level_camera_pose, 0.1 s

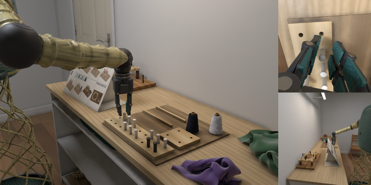R -73 450 1075, 0 100 0, 97 0 24, 26. Base. Camera 521, 0 33 95, 100 1 0
R482613519500600500597500524026 B500500500

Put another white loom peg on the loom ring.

R482612519500600501597500524007
